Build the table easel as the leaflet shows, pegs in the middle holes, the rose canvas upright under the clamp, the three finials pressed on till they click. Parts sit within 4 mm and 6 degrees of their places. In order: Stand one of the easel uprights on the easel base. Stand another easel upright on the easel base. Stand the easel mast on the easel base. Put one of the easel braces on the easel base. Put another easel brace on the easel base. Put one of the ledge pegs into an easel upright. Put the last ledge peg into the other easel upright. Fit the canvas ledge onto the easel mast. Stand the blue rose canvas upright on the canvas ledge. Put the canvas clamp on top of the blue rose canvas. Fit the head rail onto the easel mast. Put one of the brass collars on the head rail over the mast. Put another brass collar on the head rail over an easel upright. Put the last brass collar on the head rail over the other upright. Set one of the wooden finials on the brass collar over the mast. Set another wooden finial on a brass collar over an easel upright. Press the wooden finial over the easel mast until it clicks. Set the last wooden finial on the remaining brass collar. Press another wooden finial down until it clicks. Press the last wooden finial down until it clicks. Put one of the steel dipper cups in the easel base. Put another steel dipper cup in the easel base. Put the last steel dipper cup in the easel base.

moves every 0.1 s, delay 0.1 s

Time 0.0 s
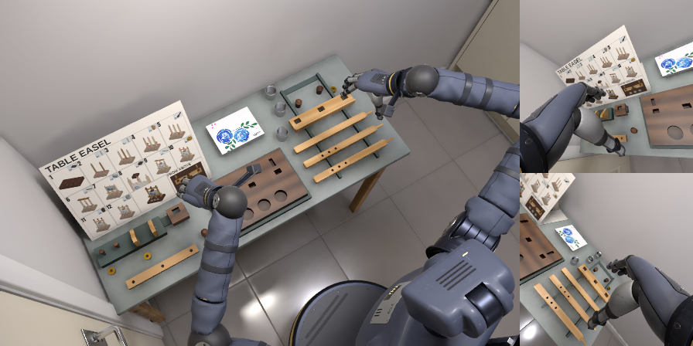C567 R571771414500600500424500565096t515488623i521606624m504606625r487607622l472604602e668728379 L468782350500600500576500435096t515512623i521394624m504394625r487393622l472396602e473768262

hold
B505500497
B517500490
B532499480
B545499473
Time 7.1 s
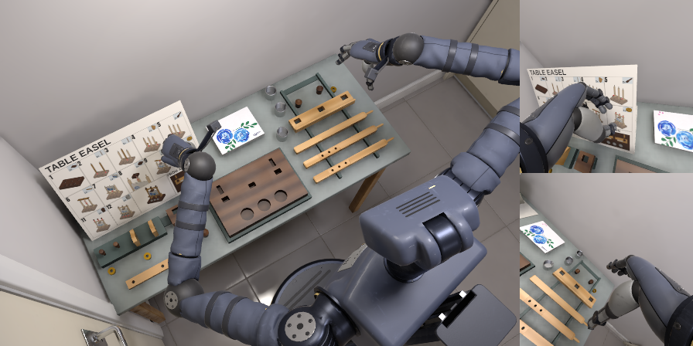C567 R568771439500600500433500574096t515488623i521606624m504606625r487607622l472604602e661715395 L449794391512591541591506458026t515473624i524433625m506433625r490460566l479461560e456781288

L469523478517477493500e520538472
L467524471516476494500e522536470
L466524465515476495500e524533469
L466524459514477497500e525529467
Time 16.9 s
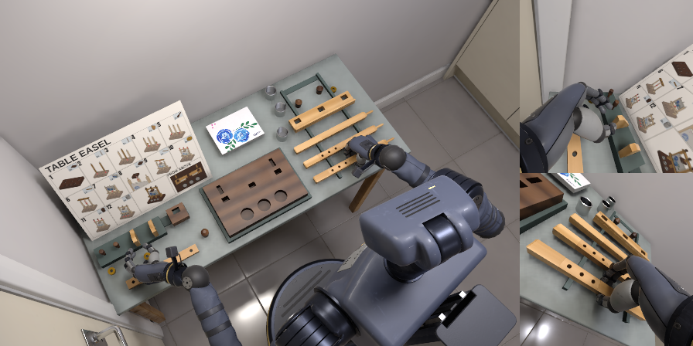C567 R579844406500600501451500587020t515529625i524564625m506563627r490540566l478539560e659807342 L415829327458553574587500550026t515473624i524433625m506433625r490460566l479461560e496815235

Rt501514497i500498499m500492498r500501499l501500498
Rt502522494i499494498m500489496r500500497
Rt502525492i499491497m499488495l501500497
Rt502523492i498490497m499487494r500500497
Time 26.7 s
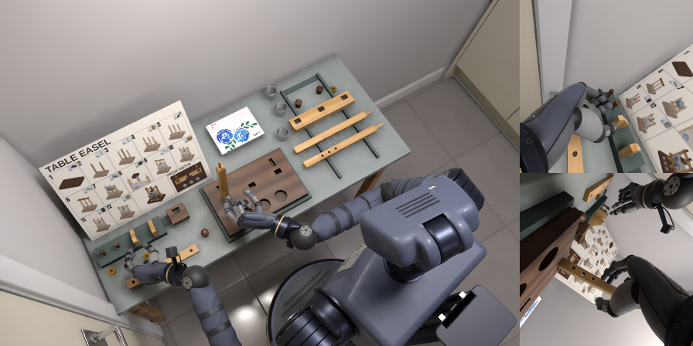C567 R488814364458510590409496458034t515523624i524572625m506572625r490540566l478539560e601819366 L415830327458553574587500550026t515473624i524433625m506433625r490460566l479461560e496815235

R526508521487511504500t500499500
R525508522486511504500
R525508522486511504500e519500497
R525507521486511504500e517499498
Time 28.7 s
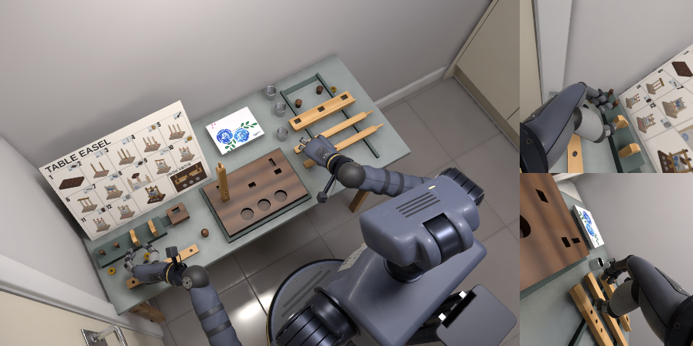C567 R545831407505589544423475559036t515521624i524572625m506572625r490540566l478539560e640814363 L415829327458553574587500550026t515473624i524433625m506433625r490460566l479461560e496815235

R527502516486511504500
R528501516486511504500
R528501515487511504500e517489505
R528501515487510503500e517488504
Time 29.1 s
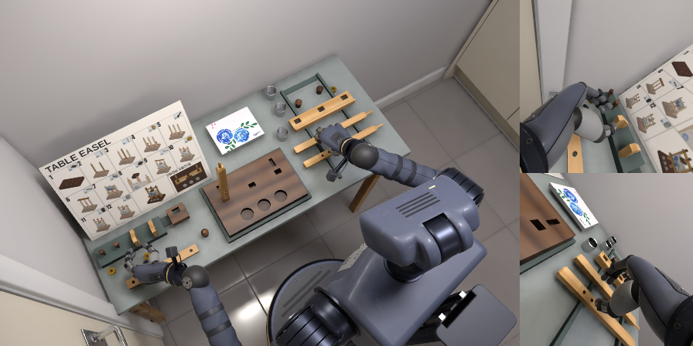C567 R557832413504597523436485575036t515521624i524572625m506572625r490540566l478539560e646810364 L415829327458553574587500550026t515473624i524433625m506433625r490460566l479461560e496815235

R527501513488509503500e514490501
R523501510490508503500e512492498
R517502507492506502500
R511501504495504501500
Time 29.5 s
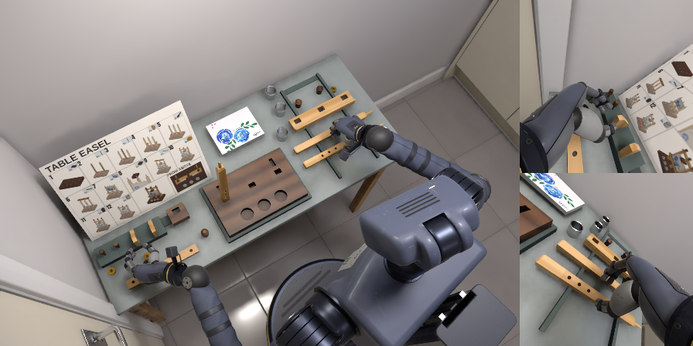C567 R569833418501600504448497585036t515521624i524572625m506572625r490540566l478539560e653805365 L415829327458553574587500550026t515473624i524433625m506433625r490460566l479461560e496815235

hold
hold
hold
R500507500
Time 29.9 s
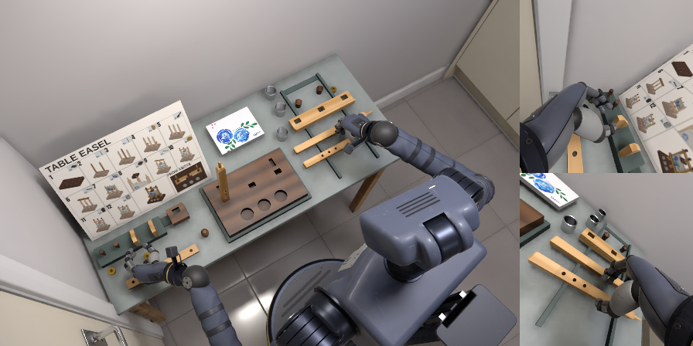C567 R572833419500600500451500587036t515521624i524572625m506572625r490540566l478539560e655805364 L415829327458553574587500550026t515473624i524433625m506433625r490460566l479461560e496815235

R500514501
R499518500
R499518500
R500516500501500500500
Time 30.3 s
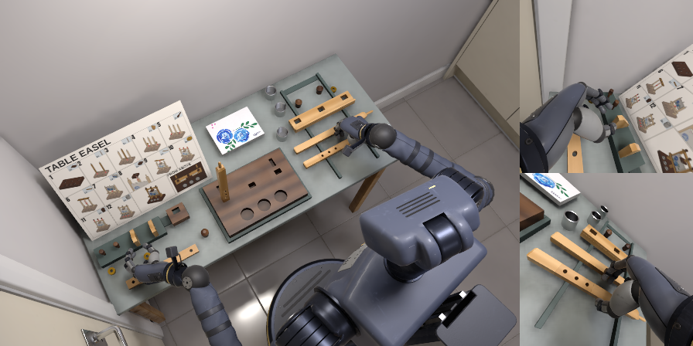C567 R571838419500600500451500587036t515521624i524572625m506572625r490540566l478539560e654806362 L415829327458553574587500550026t515473624i524433625m506433625r490460566l479461560e496815235

R500513500
R500508500
hold
hold
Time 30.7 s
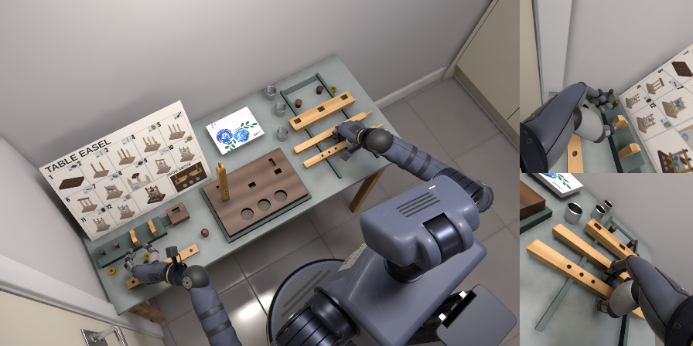C567 R571844419500600501451500587036t515521624i524572625m506572625r490540566l478539560e654807360 L415829327458553574587500550026t515473624i524433625m506433625r490460566l479461560e496815235

Rt500504500i500497500m500496500
Rt500505500i500496500m500495500
Ri500496500m500495500
Rt500504500i500496500m500495500
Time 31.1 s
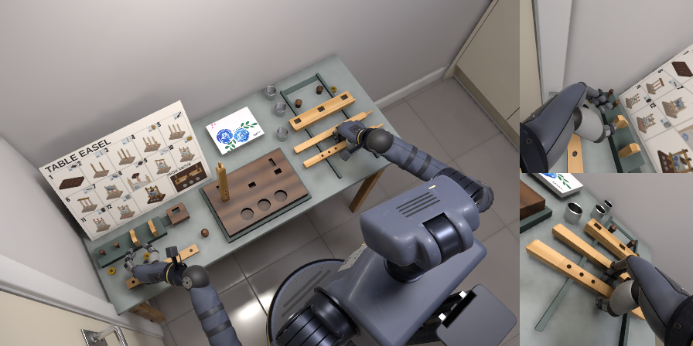C567 R571844419500600501451499587028t515525624i524569625m506568625r490540566l478539560e654807360 L415829327458553574587500550026t515473624i524433625m506433625r490460566l479461560e496815235

Rt500503500i500496500m500495500
Rt500504500i500496500m500495500
Rt500504500i500496500m500495500
Rt500499500i500496500m500500499
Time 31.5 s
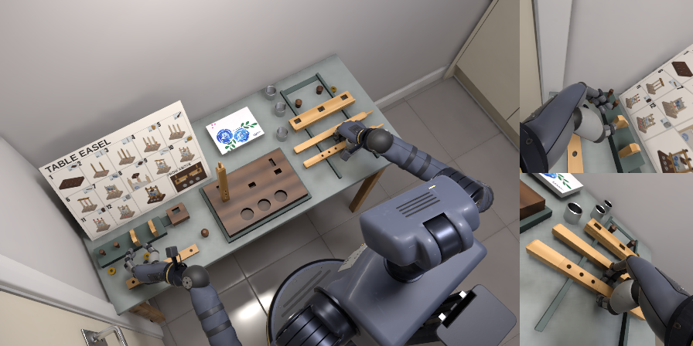C567 R571844419500600501451499587020t515528624i524564625m506563626r490540566l478539560e654807360 L415829327458553574587500550026t515473624i524433625m506433625r490460566l479461560e496815235

Ri500496500m500500499
Rt500506499i500499500m500496499
Rt501516496i499496498m500492498r500500497l501500498
Rt502523493i499493497m499489496
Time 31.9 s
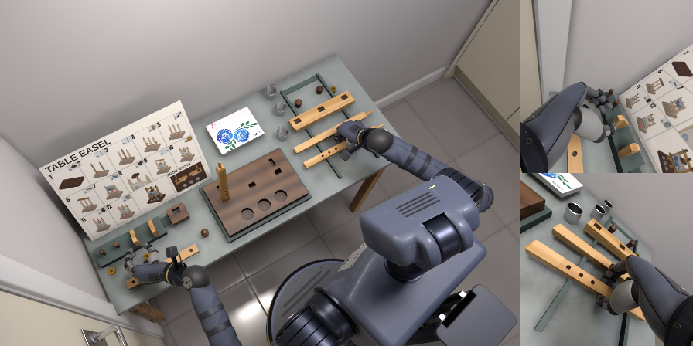C567 R571844419500600501451499587019t515528624i524562626m507562625r490540566l478539560e654807360 L415829327458553574587500550026t515473624i524433625m506433625r490460566l479461560e496815235

Rt502522493i499491497r500500497l501500497
Rm499488495r500500497l501500497
Rr500500497
Ri498491497r500500497l500500498
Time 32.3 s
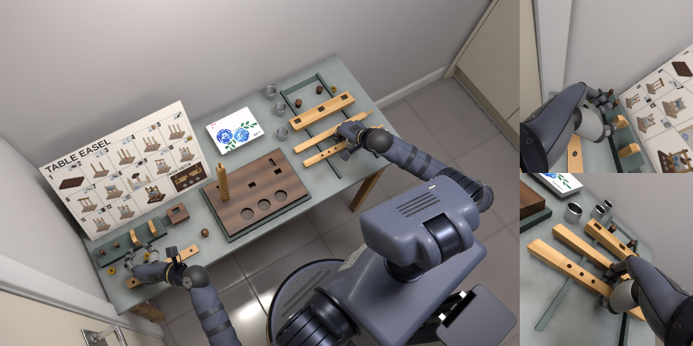C567 R571844419500600501451499587017t515530624i524562625m506561625r490540562l479539556e654807360 L415829327458553574587500550026t515473624i524433625m506433625r490460566l479461560e496815235

Rr500500497l500500498
R500498500
R500490500r500501497l500501498
R497481500501499500500
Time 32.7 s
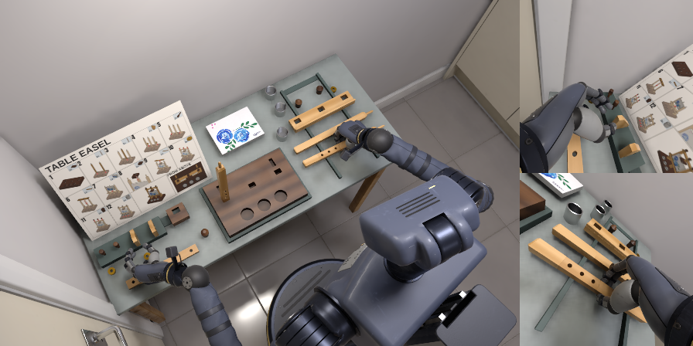C567 R571843419500600501451500587017t515530624i523562625m506561625r490540559l479539554e654807360 L415829327458553574587500550026t515473624i524433625m506433625r490460566l479461560e496815235

R488475501505497500500
R479472501510495499500r499501499l500501499
R473475501513494498500
R471478500515492498500
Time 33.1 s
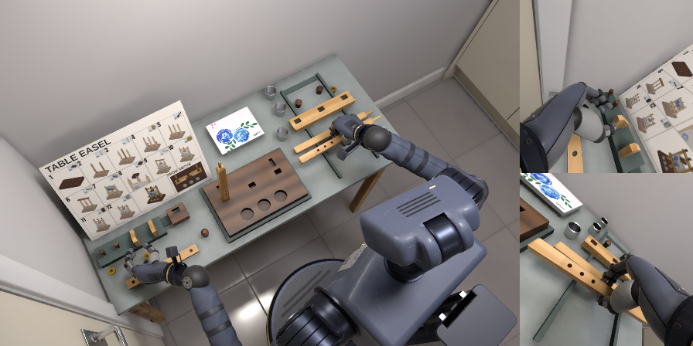C567 R565832420501599511446491584017t515530624i523562625m506561625r490541557l478541552e651807364 L415829327458553574587500550026t515473624i524433625m506433625r490460566l479461560e496815235

R472480498515491497500r500502499l500501499
R475482497515491497500
R476484497515490497500
R477485496515490497500
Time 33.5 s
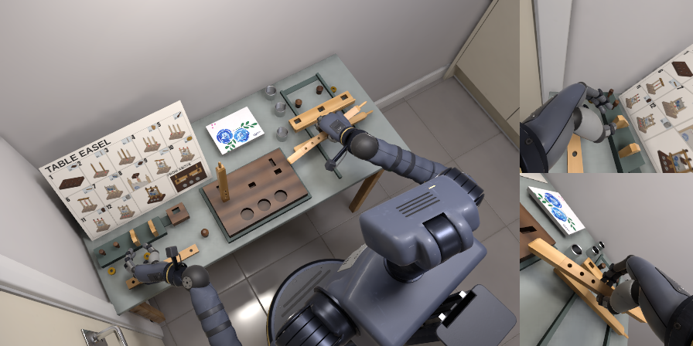C567 R554824420502595531436477574017t516530624i523562625m506561625r490543556l478542551e643809369 L415829327458553573587500550026t515473624i524433625m506433625r490460566l479461560e496815235

R479485495515490497500
R480486494515489497500
R482487494514489497500
R483488493514490496500
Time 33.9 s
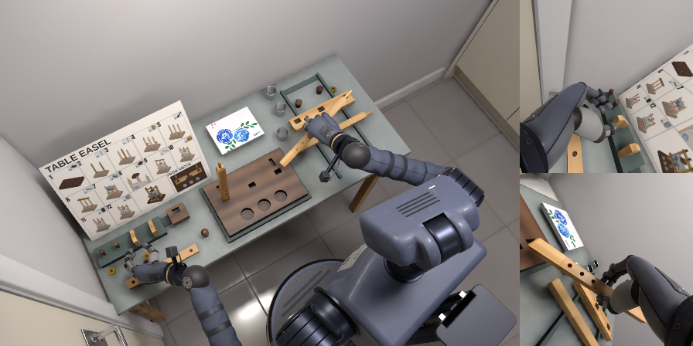C567 R544817419500585553424466556017t516530624i523562625m506561625r490543556l478542551e639810372 L415829327458553574587500550026t515473624i524433625m506433625r490460566l479461560e496815235

R484488492514490496500
R485489491514489496500
R486489491514489496500e500495509
R486489491514490496500
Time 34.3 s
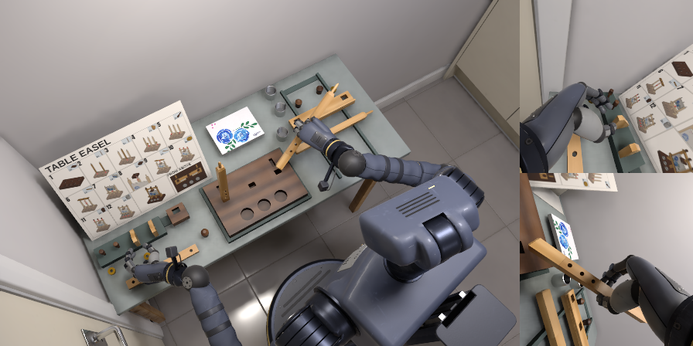C567 R536811416495570571414461532017t516530624i523562625m506561625r490543556l478542551e637810374 L415829327458553574587500550026t515473624i524433625m506433625r490460566l479461560e496815235

R487490491514490496500
R488490490514489496500
R489491489514489495500t500521493
R489491488514489495500
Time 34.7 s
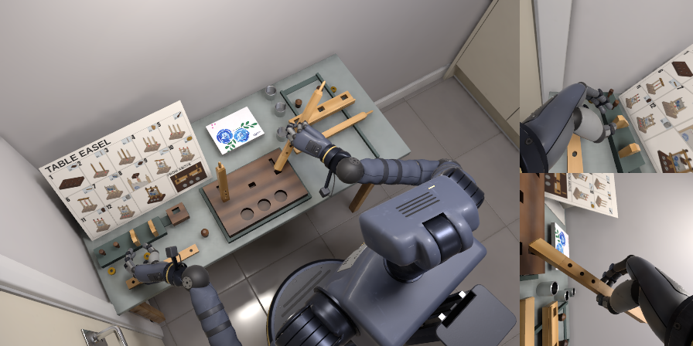C567 R530806412487553584408463509017t516530624i523562625m506561625r490543556l478542551e637808378 L415829327458553574587500550026t515473624i524433625m506433625r490460566l479461560e496815235

R490491488514489496500
R491492488514489496500
R491493487514489495500
R491494487514489495500
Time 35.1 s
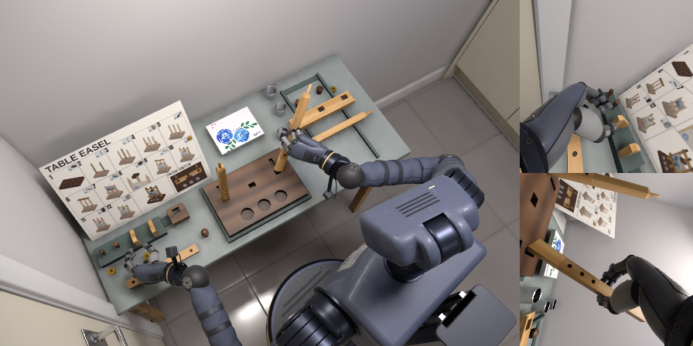C567 R525802407475536590406470486017t515530624i523562625m506561625r490543556l478542551e637806380 L415829327458553574587500550026t515473624i524433625m506433625r490460566l479461560e496815235

R491495487513490495500
R492496486513490495500
R492496485514489495500
R493497485514489495500
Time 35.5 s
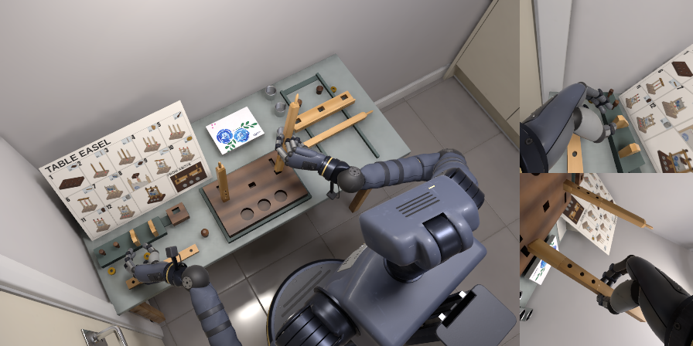C567 R521799402465521591407481469017t515530624i523562625m506561625r490543556l478542551e638804383 L415829327458553574587500550026t515473624i524433625m506433625r490460566l479461560e496815235

R494500485513490496500
R494503486512491496500
R495506490509493497500
R497508493505495498500
